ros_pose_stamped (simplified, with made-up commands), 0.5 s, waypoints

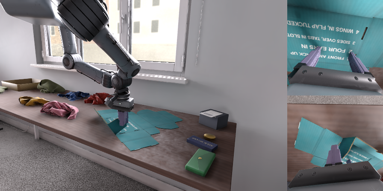R 357 -146 77, 4 15 -99, -87 49 4, 0. L 373 66 16, 8 2 -100, -26 97 0, 90. Base. Camera 306 -902 387, 19 96 -23, 98 -18 4
right_pose: {position: {x: 0.3572, y: -0.1458, z: 0.0766}, orientation: {x: -0.502, y: 0.862, z: 0.054, w: 0.053}}
right_gripper: {position: 0.0000}
left_pose: {position: {x: 0.3732, y: 0.0660, z: 0.0158}, orientation: {x: -0.130, y: 0.991, z: 0.005, w: 0.039}}
left_gripper: {position: 0.0899}
base: {forward: 0.0000, left: 0.0000, turn_left: 0.000}

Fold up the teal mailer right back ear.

right_pose: {position: {x: 0.4125, y: -0.1688, z: 0.0662}, orientation: {x: -0.345, y: 0.938, z: 0.030, w: 0.024}}
left_pose: {position: {x: 0.3717, y: 0.0670, z: 0.0079}, orientation: {x: -0.131, y: 0.990, z: 0.008, w: 0.042}}
left_gripper: {position: 0.0900}
base: {forward: -0.0001, left: -0.0001, turn_left: 0.000}
